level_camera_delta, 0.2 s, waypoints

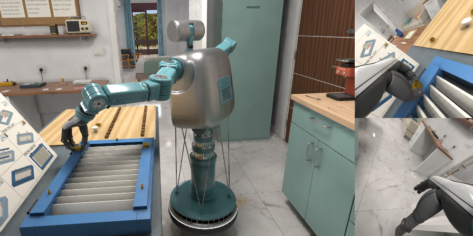R 139 545 1924, 7 100 -4, -84 8 53, 96, tips 15 -12 123, 21 106 124, 4 106 125. L -371 392 831, 0 100 0, 97 0 -22, 19, tips 16 -30 124, 21 -65 125, 3 -62 124. Base. Camera 1340, -1 33 94, 100 2 0

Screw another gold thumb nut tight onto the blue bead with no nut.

R500500500 L500500500500507499502t499501500i500498500m500499500 B500500500
